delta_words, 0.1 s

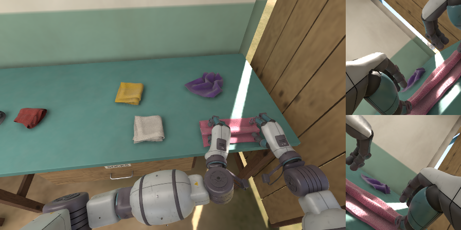R 344 594 397, -7 70 71, -13 -72 69, 34, tips 22 31 153, 30 85 154, 6 85 155. L 165 594 381, -7 70 71, -22 68 -69, 34, tips 21 -31 153, 30 -85 154, 6 -85 155. Base. Head -6 52. Camera 1450, 0 78 62, 100 0 0

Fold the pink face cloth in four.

R right 0 close 1t500501500m500499500 L right 0 close 1t500500500i500501500m500501500 B500500500 E500500
